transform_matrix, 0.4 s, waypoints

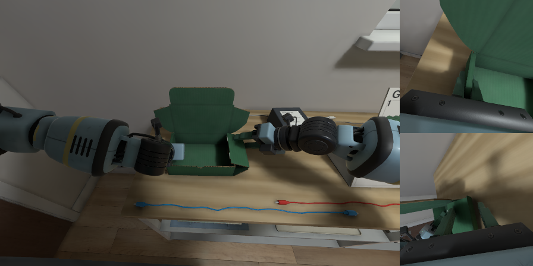R 542 -134 63, 41 64 -65, 1 -72 -70, 53. L 529 116 25, 65 0 -76, 2 -100 1, 9. Base. Camera 221 3 454, 67 3 -74, 4 -100 0
right matrix: 0.911 0.010 0.413 0.542 -0.281 -0.716 0.639 -0.134 0.302 -0.698 -0.649 0.063; gripper: 0.053
left matrix: 0.759 0.020 0.651 0.529 0.022 -1.000 0.005 0.116 0.651 0.011 -0.759 0.025; gripper: 0.009
base: 0.000 0.000 0.000

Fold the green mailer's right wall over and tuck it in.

right matrix: 0.911 0.010 0.412 0.542 -0.281 -0.716 0.639 -0.106 0.301 -0.698 -0.650 0.081
left matrix: 0.740 0.019 0.672 0.530 0.023 -1.000 0.003 0.116 0.672 0.013 -0.741 0.019; gripper: 0.007
